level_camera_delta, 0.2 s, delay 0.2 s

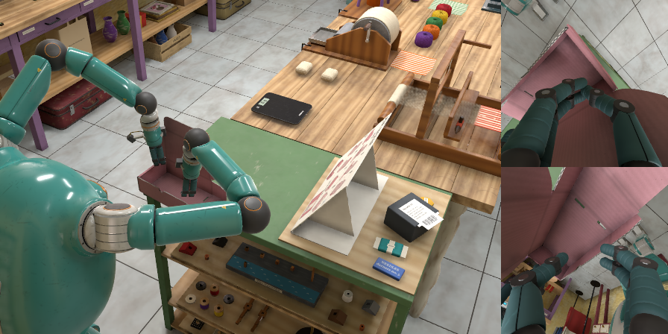R -179 1088 1241, -20 94 29, 12 32 -94, 47, tips 0 -33 145, 12 31 147, -12 31 147. L -284 1104 1373, 10 99 4, -20 -2 98, 0, tips 0 3 144, 12 -4 146, -12 -4 146. Base. Camera 2057, 1 63 77, 100 -2 0

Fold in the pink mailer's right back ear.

R546507496514476480501t500499500i500500500m500500500 L513507494504534499500t500501501i500501500m500501500 B500500500
